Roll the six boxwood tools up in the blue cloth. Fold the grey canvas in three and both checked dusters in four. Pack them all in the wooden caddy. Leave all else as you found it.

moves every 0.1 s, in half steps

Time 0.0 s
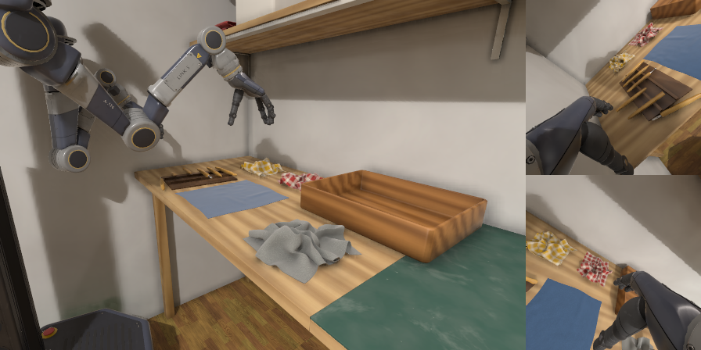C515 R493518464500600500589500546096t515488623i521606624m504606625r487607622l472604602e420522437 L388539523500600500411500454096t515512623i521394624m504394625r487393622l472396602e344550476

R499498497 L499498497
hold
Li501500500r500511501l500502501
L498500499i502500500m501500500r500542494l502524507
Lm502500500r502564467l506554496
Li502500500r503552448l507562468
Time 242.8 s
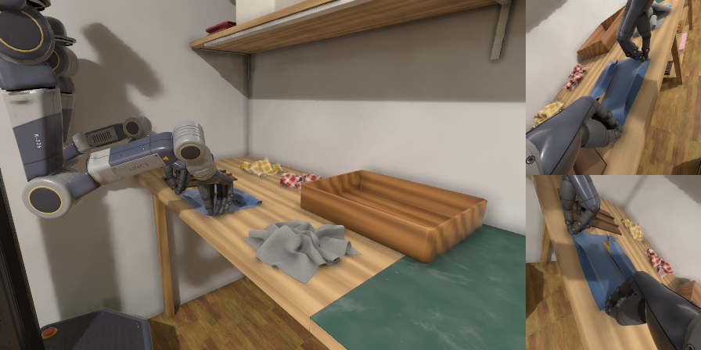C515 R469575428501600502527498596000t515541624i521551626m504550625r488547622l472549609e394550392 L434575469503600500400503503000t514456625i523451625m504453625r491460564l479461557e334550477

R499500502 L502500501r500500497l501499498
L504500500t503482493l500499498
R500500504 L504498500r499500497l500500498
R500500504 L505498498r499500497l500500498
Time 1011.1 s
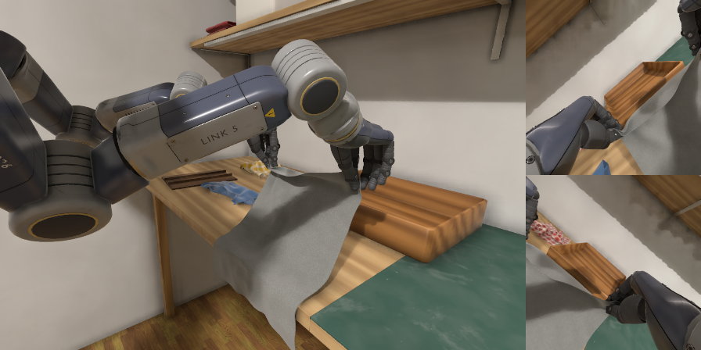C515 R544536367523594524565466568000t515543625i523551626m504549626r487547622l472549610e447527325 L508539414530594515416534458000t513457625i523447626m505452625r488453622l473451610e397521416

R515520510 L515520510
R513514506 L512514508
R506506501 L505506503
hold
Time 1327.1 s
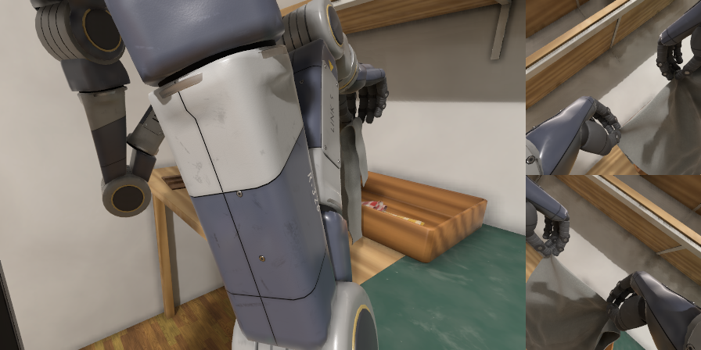C515 R545511383534582546549443566000t516542621i521557624m504558624r487555622l472556609e513547295 L519511420554582519422557473000t516459622i521446624m504446624r487449622l473447609e430549393

R510494507493490505500 L509494504496500509500
R515492510488488507500 L514492509497500512500e530480566
R515490510488486507500 L515490510496500513500
R514488509488484507500 L514490511495500515500
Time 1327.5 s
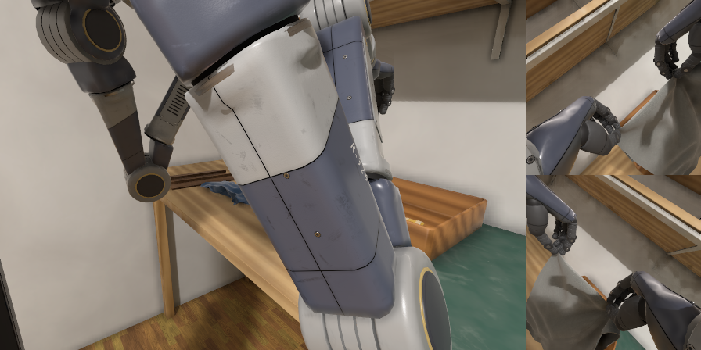C515 R548510385525587542545451575000t516542621i521557624m504558624r487555622l472556609e526541297 L522510422546587516417548471000t516459622i521446624m504446624r487449622l473447609e437546405

R514490509488486507500 L512490508496500513500
R510490507490488506500 L511490505497500512500
R506492505491490505500 L509492504496500509500
R504494502
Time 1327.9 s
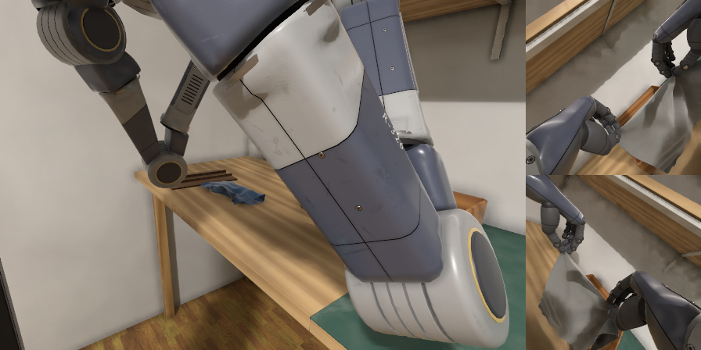C515 R550508386518591537540459582000t516542621i521557624m504558624r487555622l472556609e535534299 L524509423539591513414541470000t516459622i521446624m504446624r487449622l473447609e444540415

R500498500
L496498498
hold
hold
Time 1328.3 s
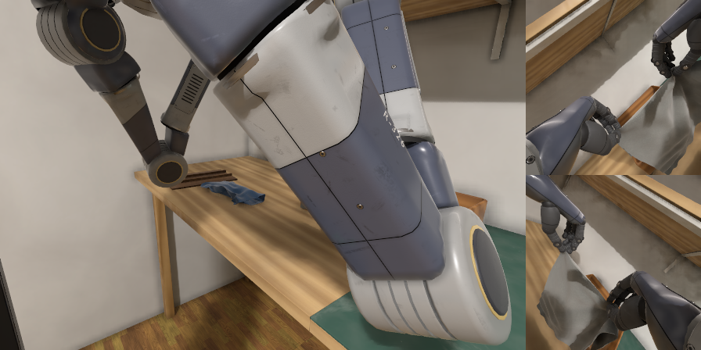C515 R550508387518591537540459582000t516542621i521557624m504558624r487555622l472556609e536534300 L524508423539591513414541470000t516459622i521446624m504446624r487449622l473447609e444540415

hold
hold
B493500500
B479500500
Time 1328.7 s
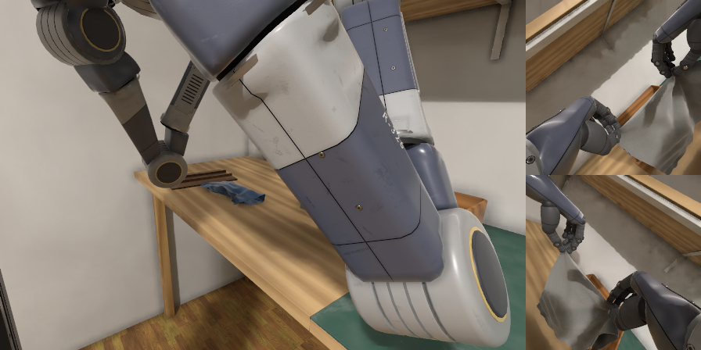C515 R550509386518591536540459582000t516542621i521557624m504558624r487555622l472556609e535534299 L524509423538591513414540470000t516459622i521446624m504446624r487449622l473447609e444540415

B464500500
B453500500
B446500500
B444500500
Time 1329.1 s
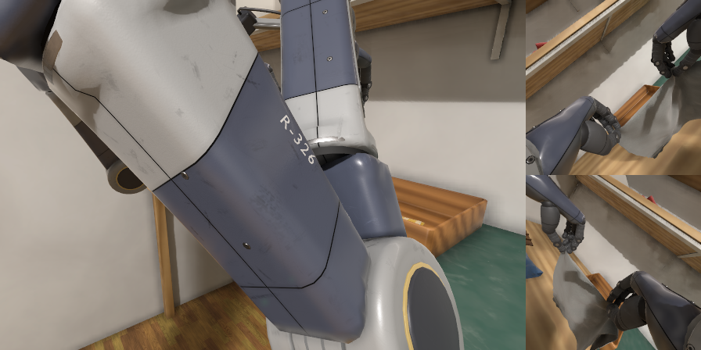C515 R534508374518591537540459582000t516542621i521557624m504558624r487555622l472556609e520534288 L507508411539591513414541470000t516459622i521446624m504446624r487449622l473447609e428540403

B447500499
B455500499
B466500500
B481500500
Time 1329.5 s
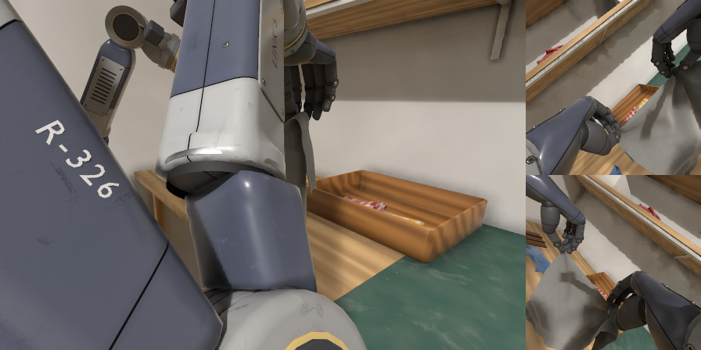C515 R516508361518591537540459582000t516542621i521557624m504558624r487555622l472556609e503534276 L490508398539591513414541470000t516459622i521446624m504446624r487449622l473447609e412540391

hold
hold
hold
hold
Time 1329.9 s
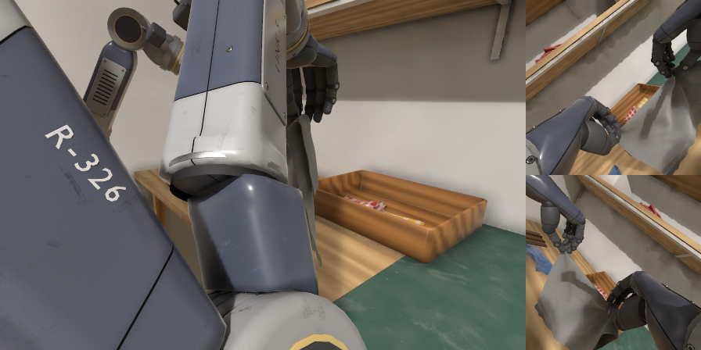C515 R518509362518591536540460582000t516542621i521557624m504558624r487555622l472556609e502534275 L491509399538591513414540470000t516459622i521446624m504446624r487449622l473447609e411540391

hold
hold
hold
hold
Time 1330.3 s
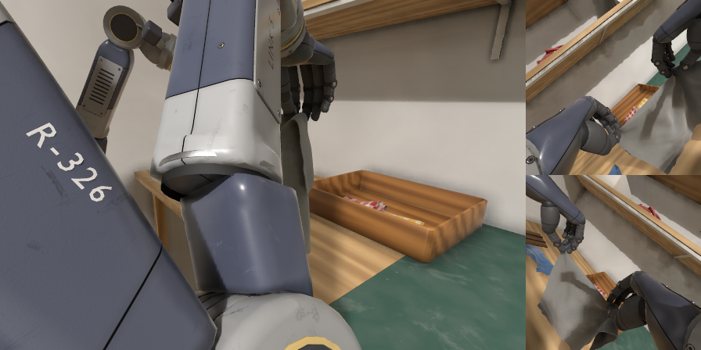C515 R517508362518591537540459582000t516542621i521557624m504558624r487555622l472556609e502534275 L490508398539591513414541470000t516459622i521446624m504446624r487449622l473447609e411540390

hold
hold
hold
hold
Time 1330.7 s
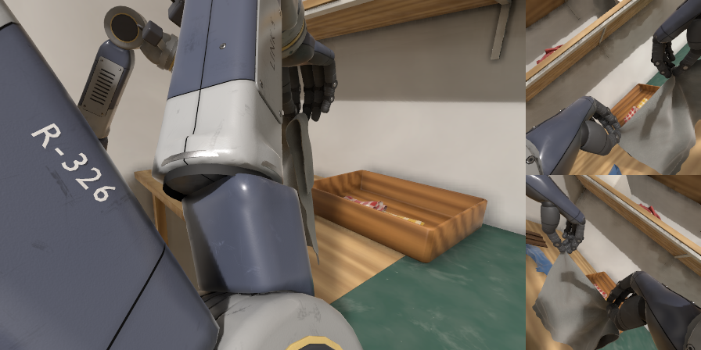C515 R517508362518591537540459582000t516542621i521557624m504558624r487555622l472556609e502534275 L490508398539591513414541470000t516459622i521446624m504446624r487449622l473447609e411540391

hold
hold
hold
hold
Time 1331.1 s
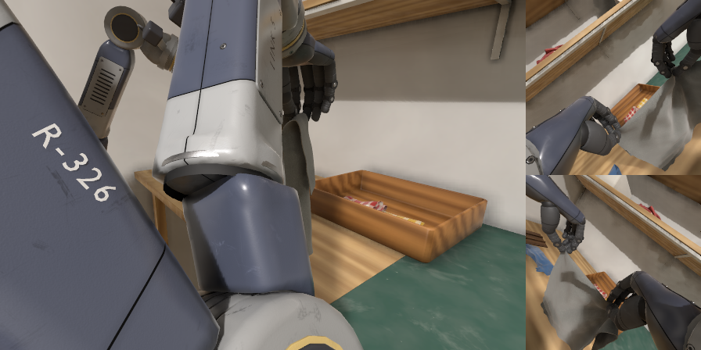C515 R517508362518591537540459582000t516542621i521557624m504558624r487555622l472556609e502534275 L490508398539591513414541470000t516459622i521446624m504446624r487449622l473447609e411540391

hold
hold
hold
hold
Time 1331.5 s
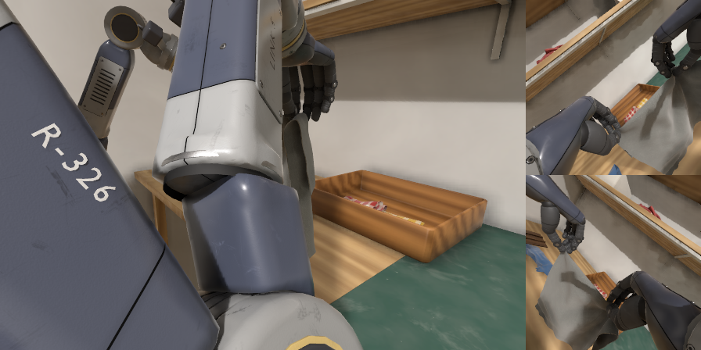C515 R517508362518591537540459582000t516542621i521557624m504558624r487555622l472556609e502534275 L490508398539591513414541470000t516459622i521446624m504446624r487449622l473447609e411540391

hold
hold
hold
hold
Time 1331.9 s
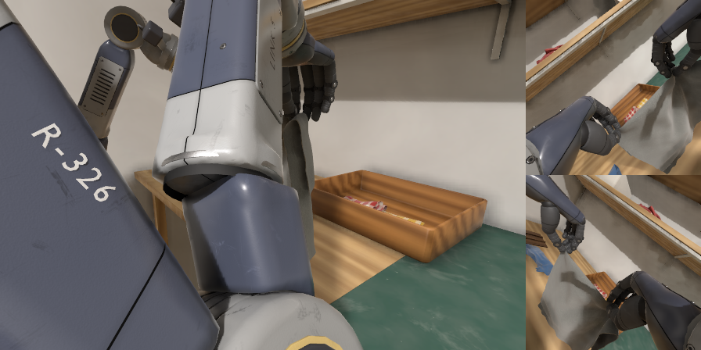C515 R517508362518591537540459582000t516542621i521557624m504558624r487555622l472556609e502534275 L490508398539591513414541470000t516459622i521446624m504446624r487449622l473447609e411540391

hold
hold
hold
hold
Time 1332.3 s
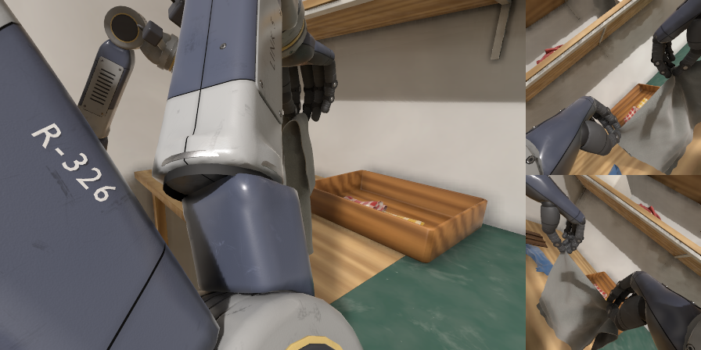C515 R517508362518591537540459582000t516542621i521557624m504558624r487555622l472556609e502534275 L490508398539591513414541470000t516459622i521446624m504446624r487449622l473447609e411540391

hold
hold
hold
hold
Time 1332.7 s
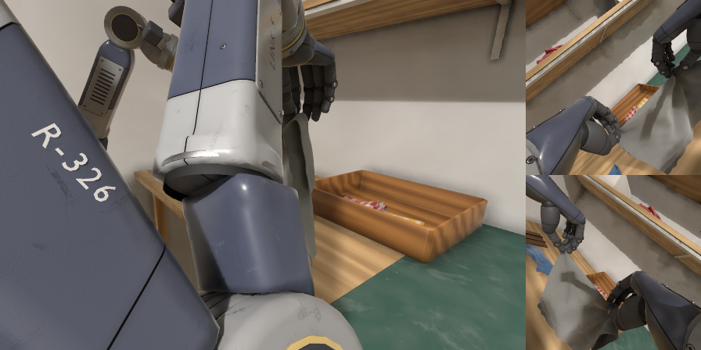C515 R517508362518591537540459582000t516542621i521557624m504558624r487555622l472556609e502534275 L490508398539591513414541470000t516459622i521446624m504446624r487449622l473447609e411540391

hold
hold
hold
hold
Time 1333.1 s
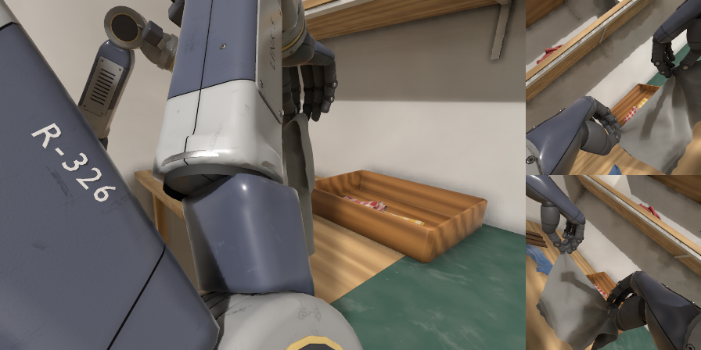C515 R517508362518591537540459582000t516542621i521557624m504558624r487555622l472556609e502534275 L490508398539591513414541470000t516459622i521446624m504446624r487449622l473447609e411540391

hold
hold
hold
hold
